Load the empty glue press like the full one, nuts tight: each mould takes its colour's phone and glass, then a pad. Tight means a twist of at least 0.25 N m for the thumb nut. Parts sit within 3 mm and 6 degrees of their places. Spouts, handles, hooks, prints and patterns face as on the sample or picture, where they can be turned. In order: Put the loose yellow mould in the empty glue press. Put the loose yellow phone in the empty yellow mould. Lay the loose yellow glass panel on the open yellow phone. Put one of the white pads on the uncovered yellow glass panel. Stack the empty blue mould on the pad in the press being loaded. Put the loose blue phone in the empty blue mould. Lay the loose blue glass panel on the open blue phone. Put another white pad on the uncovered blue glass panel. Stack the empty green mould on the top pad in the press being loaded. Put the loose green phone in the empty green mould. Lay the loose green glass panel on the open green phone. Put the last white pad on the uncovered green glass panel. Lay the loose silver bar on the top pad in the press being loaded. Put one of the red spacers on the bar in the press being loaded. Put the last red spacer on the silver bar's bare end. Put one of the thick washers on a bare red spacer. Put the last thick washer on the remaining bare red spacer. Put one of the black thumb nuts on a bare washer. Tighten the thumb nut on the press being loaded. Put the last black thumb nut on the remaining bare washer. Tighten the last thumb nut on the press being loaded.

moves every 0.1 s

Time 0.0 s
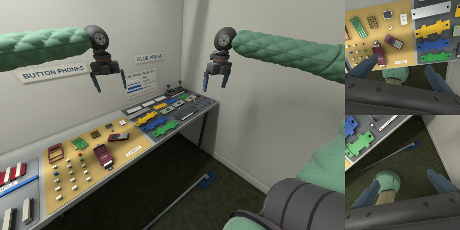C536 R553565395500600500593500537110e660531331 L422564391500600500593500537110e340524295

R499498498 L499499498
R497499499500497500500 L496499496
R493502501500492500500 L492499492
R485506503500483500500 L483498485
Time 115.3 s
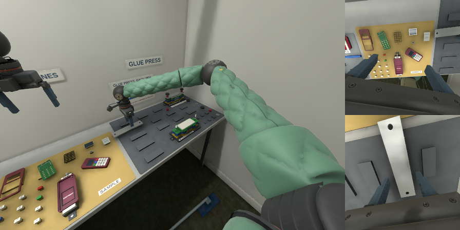C536 R427629401500600500433500575061e549542389 L371563345500600500593500537110e310534237

hold
hold
hold
R502499500
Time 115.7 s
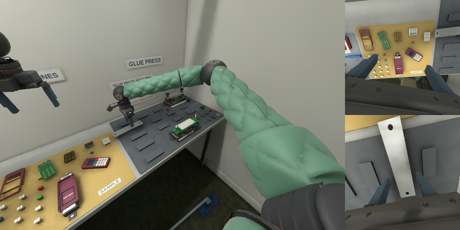C536 R427629401500600500433500574061e549542389 L370563345500600500593500538110e310534237

R503499500
hold
hold
hold
R501504499
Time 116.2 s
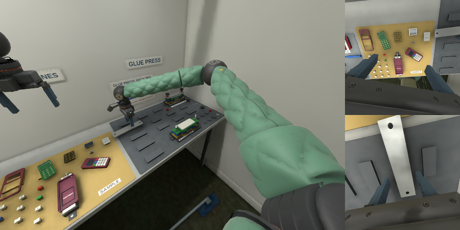C536 R427629402500600500433500574061e550542389 L370563345500600500593500537110e310534237

R501510499
R501514499
R501513500
R501511500
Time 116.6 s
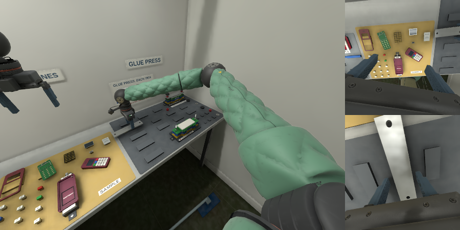C536 R427635402500600500433500575061e549545390 L370563345500600500593500538110e310534237

R501508500
R501505499e493504500
R501503499e493503500
R501501499e493505500
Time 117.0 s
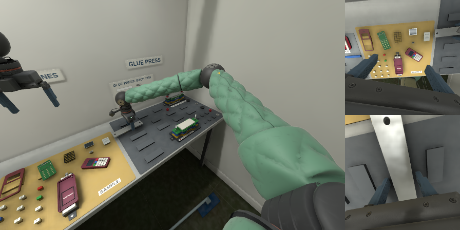C536 R427638402500600500433500574061e548546390 L370563345500600500593500537110e310534237

Re493509501
R501500500500500500477
hold
hold
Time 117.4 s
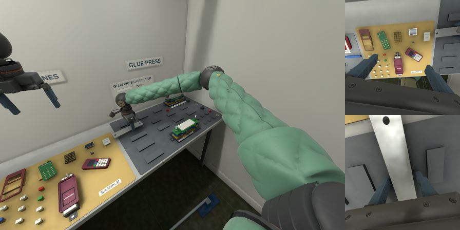C536 R427640402500600500433500575055e548548390 L370565345500600500593500538110e310534237

hold
hold
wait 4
R501497499
R501496499
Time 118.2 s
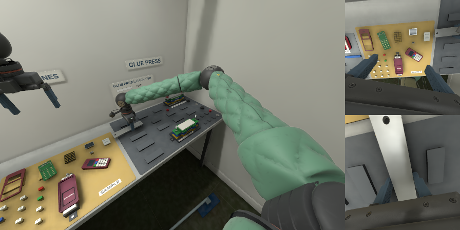C536 R427640402500600500433500575047e548548390 L370565345500600500593500538110e310534237

hold
hold
hold
R502490499
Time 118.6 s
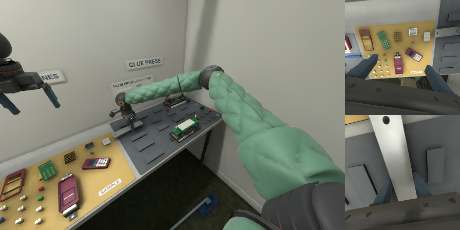C536 R427639401500600500433500574047e548548390 L370565345500600500593500538110e310534237

R504481499
R514472499e509490499
R527469499e523486498
R542472500e535489498
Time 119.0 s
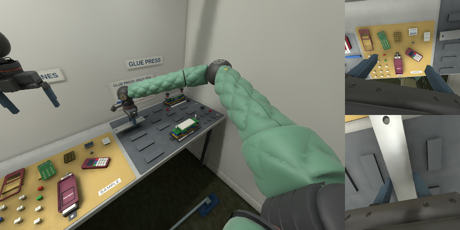C536 R434627401500600500433500574047e555541389 L371564345500600500593500537110e311534237

R551480499500501500500e544493497
R555487499e546498496
R556489499e547500494
R555488499e549498491
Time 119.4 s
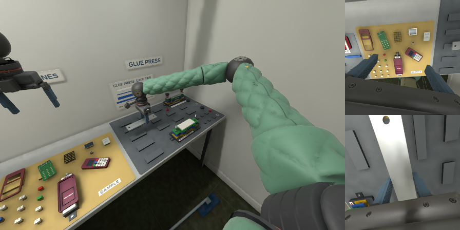C536 R456623401500600500434500575047e576538387 L370564345500600500593500537110e310534237

R555488499500501500500e548498489
R555488499e549499487
R555487499499501500500e547502486
R556488499e546503484
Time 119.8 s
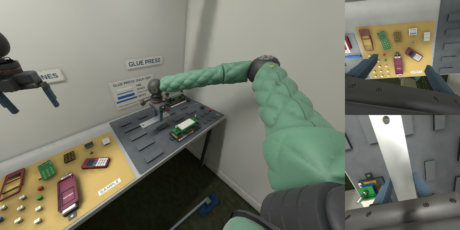C536 R478618401500600500435500576047e598536380 L370564345500600500593500538110e310534237

R557488499e548503481
R556488499500501500500e546503479
R555489498e544506478
R556489499e546507475
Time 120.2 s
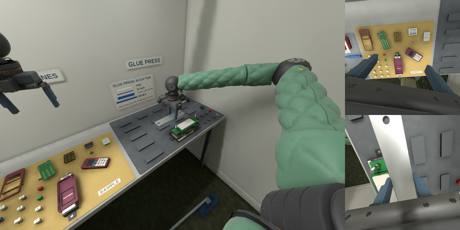C536 R501614400500600500436500576047e620537370 L370564345500600500593500538110e309534237

R553490499e541507475
R551494499500501500500e538510475
R545496499e533510477
R533499499e521506484
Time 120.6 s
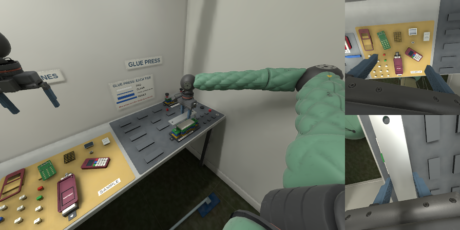C536 R520613400499600500436499577047e637541358 L370564345500600500593500537110e309534237

R521500499e510506492
R509500499e502504499
Re496500503
hold
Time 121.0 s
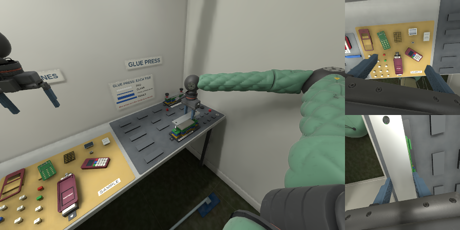C536 R524613400500600500436500577047e642542355 L370564345500600500593500537110e309534237

hold
hold
hold
R499498498
hold
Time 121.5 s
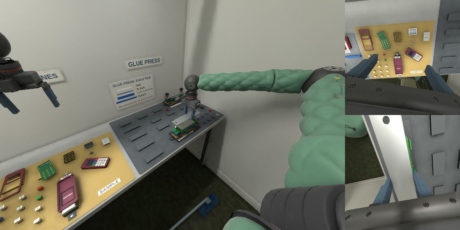C536 R524613400500600500436500577047e642541355 L370563345500600500593500538110e309534237

hold
hold
R500505499
R500512499
R500518499
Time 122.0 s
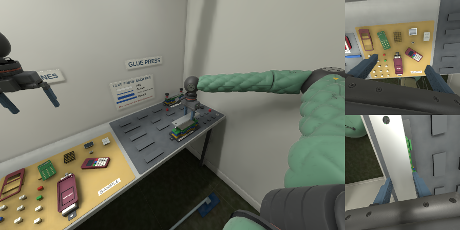C536 R524616400500600500436500577047e641542356 L370563345500600500593500538110e309534237

R500518499
R500514498
R500509498
R500505499
